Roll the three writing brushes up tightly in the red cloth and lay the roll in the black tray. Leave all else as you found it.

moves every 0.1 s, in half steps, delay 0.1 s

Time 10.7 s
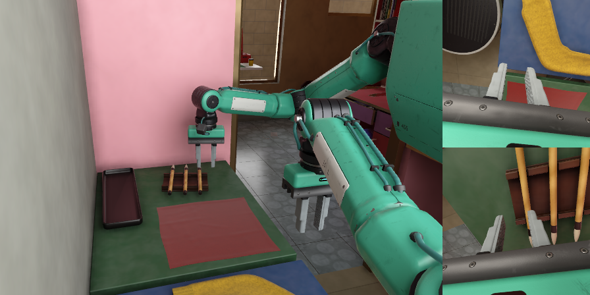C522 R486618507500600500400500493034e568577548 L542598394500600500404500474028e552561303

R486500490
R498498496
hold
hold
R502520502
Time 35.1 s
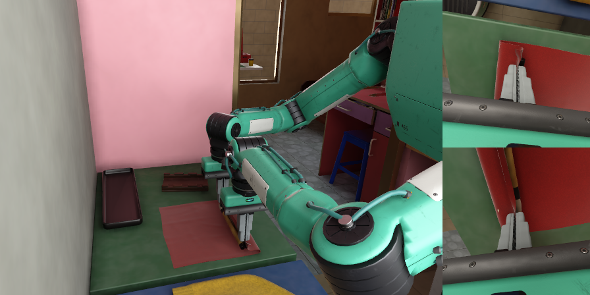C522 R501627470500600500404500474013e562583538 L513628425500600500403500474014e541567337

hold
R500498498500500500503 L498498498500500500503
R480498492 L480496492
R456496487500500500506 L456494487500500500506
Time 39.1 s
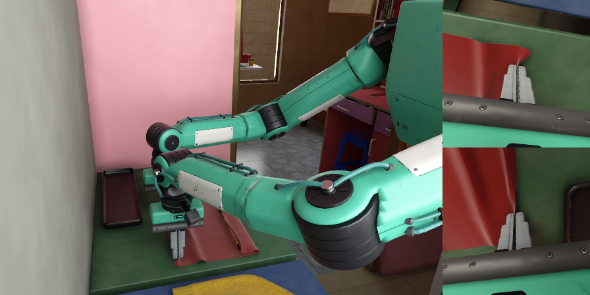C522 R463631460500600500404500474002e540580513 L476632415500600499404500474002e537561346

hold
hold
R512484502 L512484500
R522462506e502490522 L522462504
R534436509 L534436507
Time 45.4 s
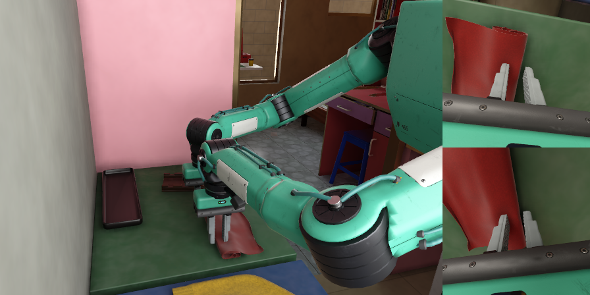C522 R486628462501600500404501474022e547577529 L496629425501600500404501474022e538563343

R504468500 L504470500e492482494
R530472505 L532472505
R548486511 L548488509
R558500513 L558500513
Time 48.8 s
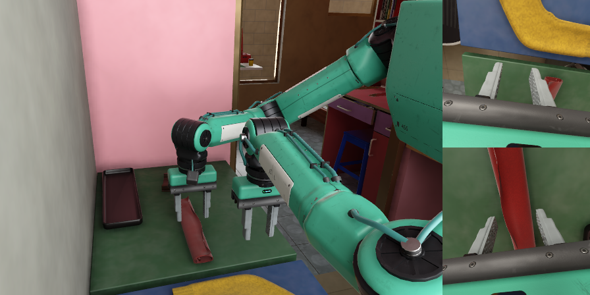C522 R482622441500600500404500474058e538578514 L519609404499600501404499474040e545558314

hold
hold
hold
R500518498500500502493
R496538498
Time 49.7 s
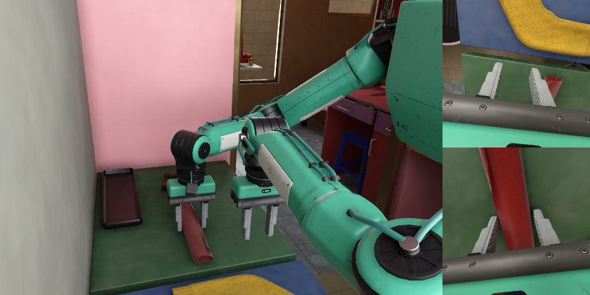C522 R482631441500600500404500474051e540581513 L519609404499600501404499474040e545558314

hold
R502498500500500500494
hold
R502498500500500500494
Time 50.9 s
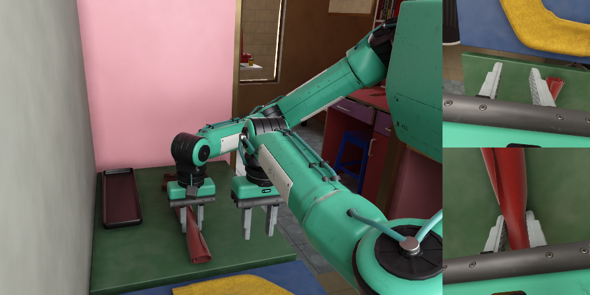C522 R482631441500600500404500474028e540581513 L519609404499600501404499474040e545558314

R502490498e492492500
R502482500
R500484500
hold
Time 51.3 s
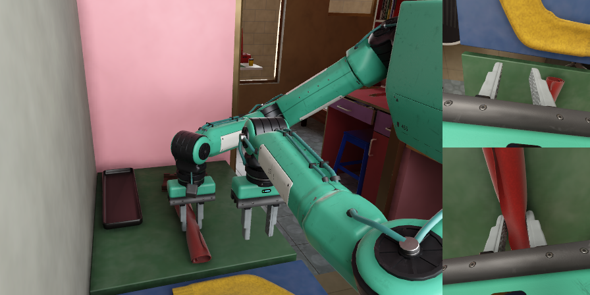C522 R482629441500600500404500474028e539580514 L519609404499600501404499474040e545558314

hold
R502498500500500500494
hold
R502498500500500500494
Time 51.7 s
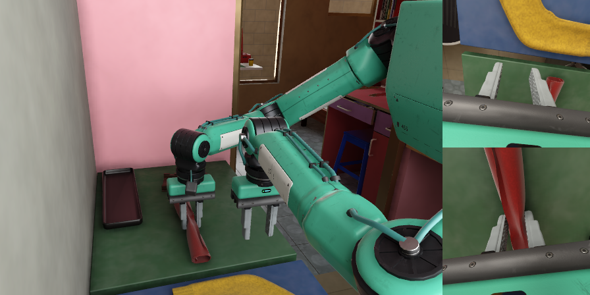C522 R482628441500600500404500474022e539579514 L519609404499600501404499474040e545558314

hold
R502500500500500502494
hold
R502500500500500500495
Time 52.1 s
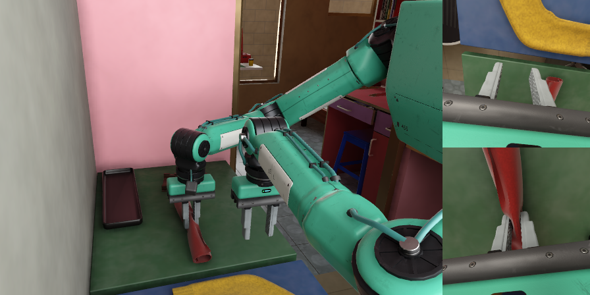C522 R481628441499600500404499474014e539580514 L519609404499600501404499474040e545558314

hold
hold
hold
hold
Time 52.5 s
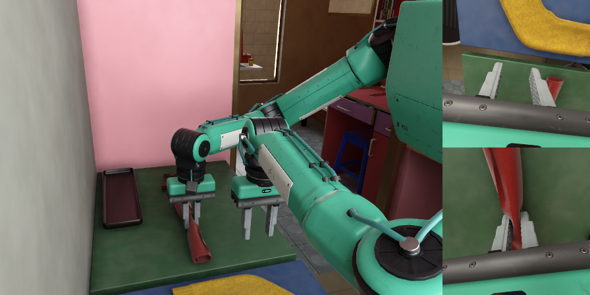C522 R481628441499600500404499474013e539579514 L519609404499600501404499474040e545558314

hold
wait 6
R504482500
R502464500
R496446502
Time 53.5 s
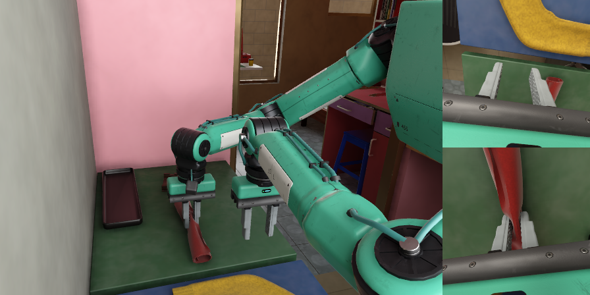C522 R482626441499600500404499474013e539579514 L519609404499600501404499474040e545559314

R490436510
R467448529500500504500
R445468547498500506500
R431488557498498506500
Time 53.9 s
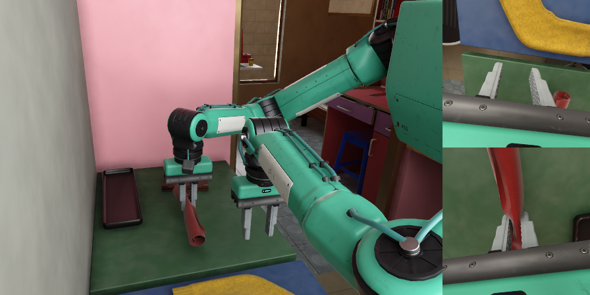C522 R476615445498600500404498474013e536574517 L519609404499600501404499474040e545558314

R425498562498498508500
R425500562498498508500e488474512
R427500564498500508500
R427500564498500508500
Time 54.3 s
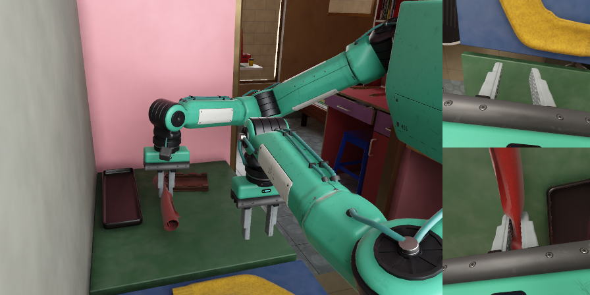C522 R459615459493600498404493472013e534569520 L519609404499600500404499474040e545559314

R425500562500498510500
R425500562500498510500
R427500560498498508500
R433500555498498508500
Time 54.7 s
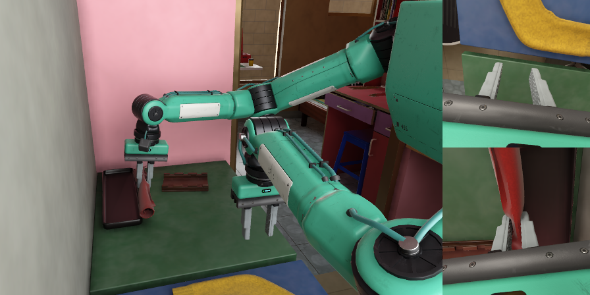C522 R443616472488599496405487472013e531565518 L519609404499600500404499474040e545558314

R439500551500500508500
R453500539500500506500
R467498527
R486496512500500504500
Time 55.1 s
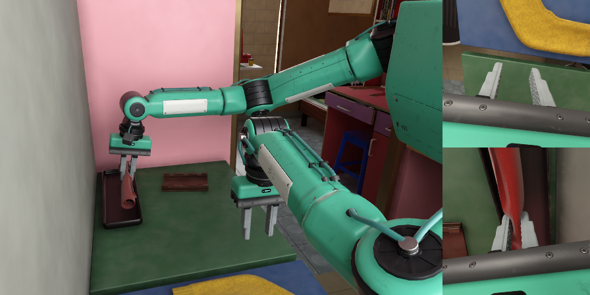C522 R430616483484599495406483471013e527561515 L519609404499600500404499474040e545558314

hold
hold
R502498498
hold
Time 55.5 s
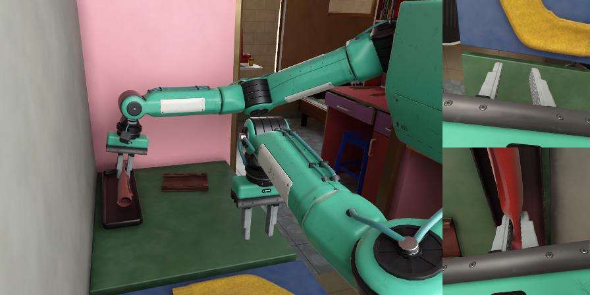C522 R429616484483598495406482471013e527561515 L519609404499600500404499474040e545558314

hold
hold
hold
hold
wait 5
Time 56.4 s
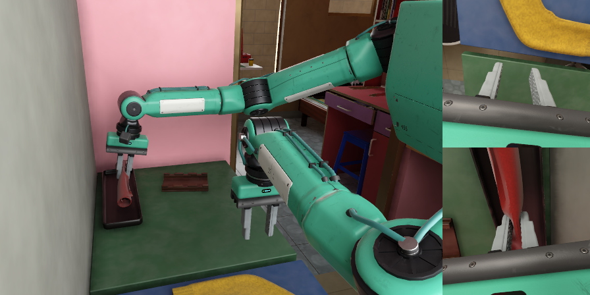C522 R429616484483598495406482471013e527561515 L519609404499600500404499474040e545559314

hold
hold
hold
hold
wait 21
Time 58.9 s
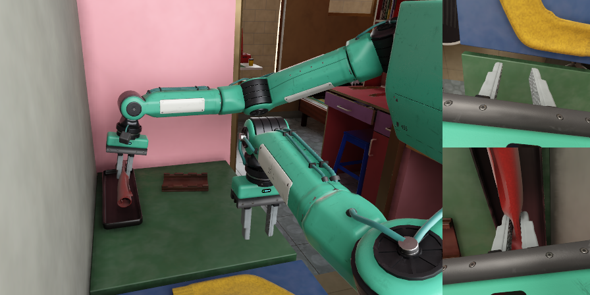C522 R429616484483598495406482471013e527561515 L519609404499600500404499474040e545559314

hold
hold
hold
hold
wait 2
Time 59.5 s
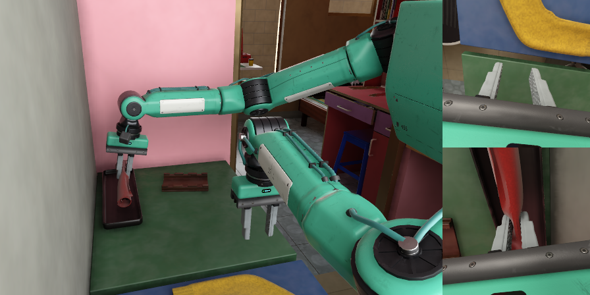C522 R429616484483598495406482471013e527561515 L519609404499600500404499474040e545559314

hold
hold
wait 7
R506510500
R510526500500500498500
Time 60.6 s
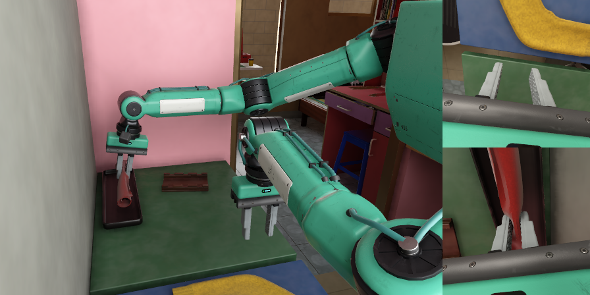C522 R429616484483598495406482471013e527562515 L519609404499600500404499474040e545558314

R510534500
R508532500e500506490
R506530500e498504490
R504524500
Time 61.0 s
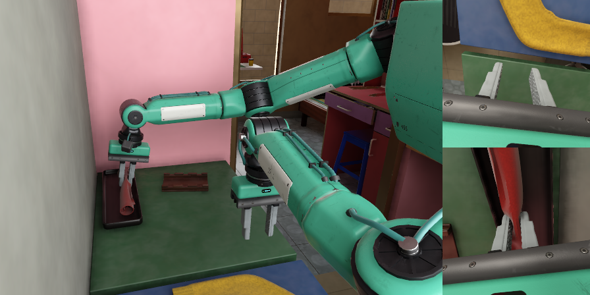C522 R430624484484599495406483471013e528563514 L519609404499600500404499474040e545558314

R496514496
R488504494500500500490 L502498498
R486504492
R486504492500500500510
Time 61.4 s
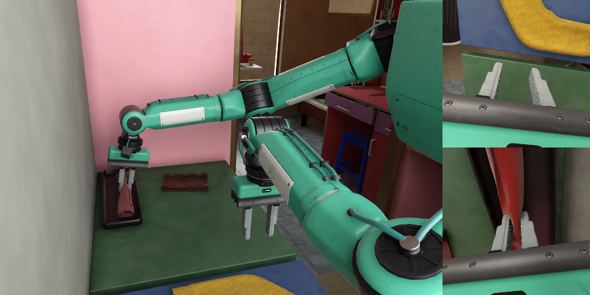C522 R428626483484599495406483471013e526563510 L519609404499600500404499474040e545558314

R486504494500500500507
R486506494500500502511
R490506494
R494504496502500500503
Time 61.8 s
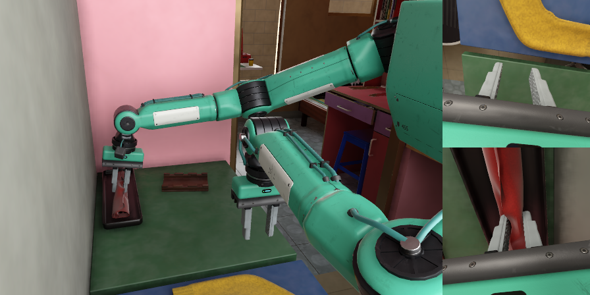C522 R425626482484598495406483471028e524561506 L519609404499600501404499474040e545558314

R498492498
R506472500
R516442504
R528420507
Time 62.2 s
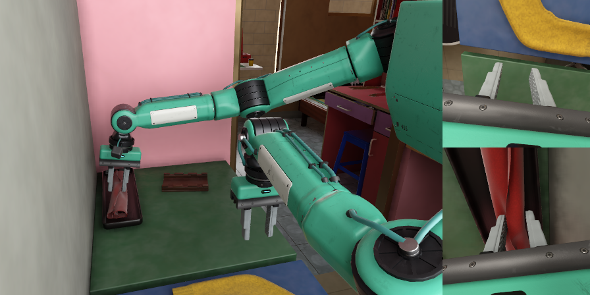C522 R424623482484599496406483471028e524560509 L518610404499600501404500474040e545558314

R548424513
R566436519498500500500e536498577
R574448522
R572454521
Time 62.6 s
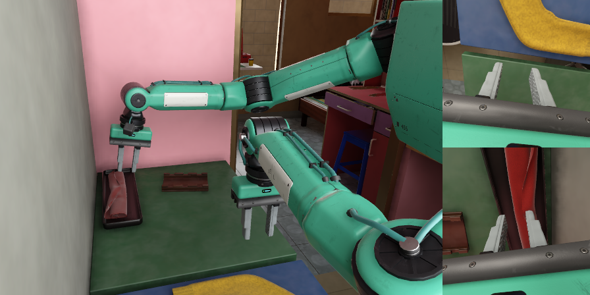C522 R436608486483598495406482471028e532560526 L519609404499600501404499474040e545558314

R558464515
R540474509
R522486504
hold
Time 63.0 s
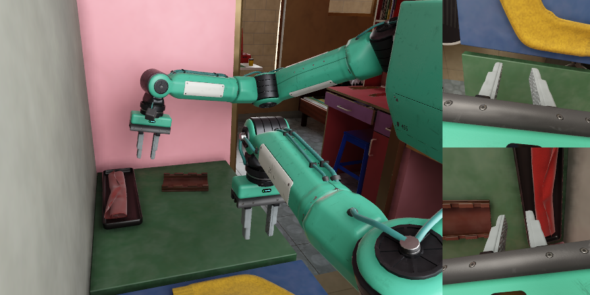C522 R446601489483598495406482471028e538560534 L519609404499600500404499474040e545558314

hold
hold
hold
hold
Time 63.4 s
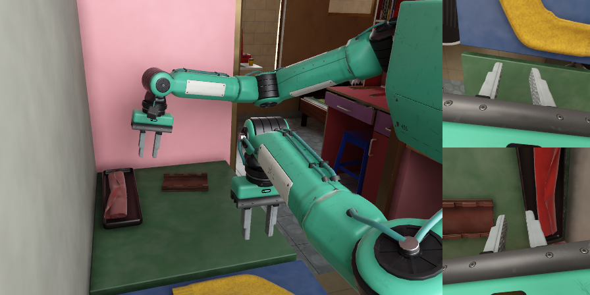C522 R447601489484599495406483471028e538560534 L519609404499600500404499474040e545558314

hold
hold
hold
hold
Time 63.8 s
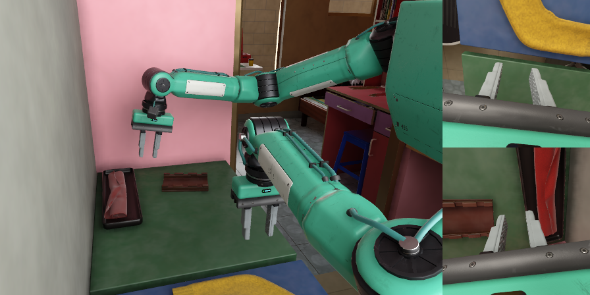C522 R447601489484599495406483471028e538560534 L519609404499600500404499474040e545558314

hold
hold
hold
hold
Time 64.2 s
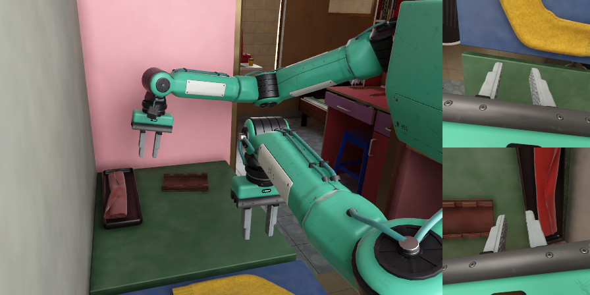C522 R447601489484599495406483471028e538560534 L519609404499600500404499474040e545558314

done
